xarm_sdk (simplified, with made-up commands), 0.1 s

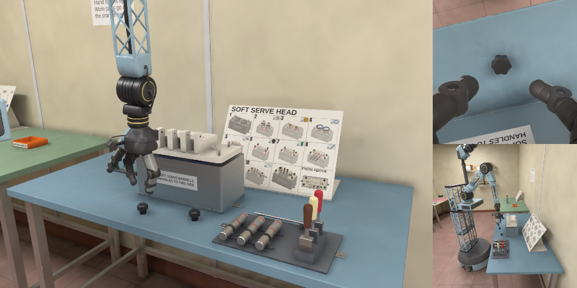R 518 11 100, 0 7 -100, -3 100 7, 58, tips 0 -42 176, 30 125 157, 0 39 178, -30 124 158. Base. Camera 7 -876 486, 66 71 -26, 73 -68 -3
arm.set_servo_cartesian([518.3, 11.0, 100.4, 175.7, 0.0, -178.3])
arm.set_gripper_position(322)
arm.move_thumb(0.0, -42.2, 175.7)
arm.move_index(30.3, 124.7, 156.9)
arm.move_middle(0.0, 38.8, 178.2)
arm.move_ring(-30.3, 123.8, 157.9)
base.move(0.0, 0.0, 0.0)

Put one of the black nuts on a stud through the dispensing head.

arm.set_servo_cartesian([517.8, 10.5, 92.7, 175.9, 0.2, -178.3])
arm.set_gripper_position(321)
arm.move_thumb(0.0, -42.0, 175.7)
arm.move_index(30.3, 124.2, 157.3)
arm.move_middle(0.0, 39.3, 178.3)
arm.move_ring(-30.3, 125.0, 157.4)
